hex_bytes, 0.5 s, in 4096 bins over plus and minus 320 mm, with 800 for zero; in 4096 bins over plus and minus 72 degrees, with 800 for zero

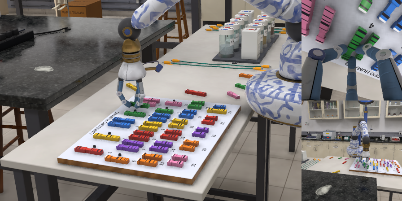R -88 602 1572, -1 100 1, -40 1 -92, 18, tips 0 -18 146, 14 8 146, -15 9 146. Base. Camera 1506, -2 35 93, 100 5 0

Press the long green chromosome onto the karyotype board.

80180383C800800800F99800800800800800800800800800800800800
